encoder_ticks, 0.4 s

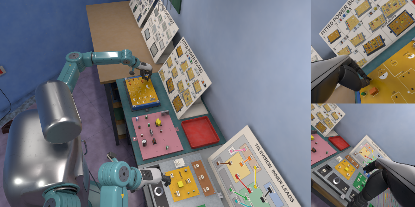R joints 137 65 -73 130 98 -102 65, 403 -252 1120, 0 0 -100, 100 0 0, 96, tips 15 -12 123, 21 106 124, 4 106 125. L joints 95 78 -80 90 74 -52 22, 591 495 905, 8 0 -100, -99 -9 -8, 0, tips 15 -38 124, 16 -53 125, 7 -44 63. Torso joints 196. Base. Camera 318 -536 1916, 20 61 -76, 96 -28 3
3606,2790,1219,3527,3163,892,2792,96,15,-12,123,21,106,124,4,106,125,3129,2937,1135,3077,2888,1454,2302,0,15,-38,124,16,-53,125,7,-44,63,196,0,0,2048

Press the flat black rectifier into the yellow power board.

3606,2789,1219,3527,3163,892,2792,96,15,-12,123,21,106,124,4,106,125,3127,2927,1137,3064,2890,1454,2297,0,16,-47,121,18,-44,122,6,-44,63,196,0,0,2048
